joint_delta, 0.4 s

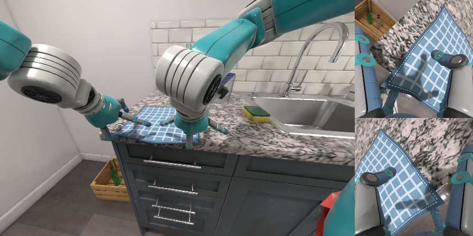R joints 76 49 -98 134 -132 107 154, 364 -269 36, 43 -49 -76, -49 58 -65, 79, tips 0 -48 123, 93 0 111, 0 45 123, -93 0 111. L joints 103 11 -117 79 57 -23 -101, 524 -109 35, 45 -46 -76, 54 -54 65, 75, tips 0 47 123, 94 0 111, 0 -42 123, -92 0 112. Torso joints 512. Camera 150 -54 225, 71 -53 -46, -59 -80 0

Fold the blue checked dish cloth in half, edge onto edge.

R498491501501502507507488t500505500i504500497m500492500r497500497 L495506505512483492510485t500492500i503500497m500508500r496500496
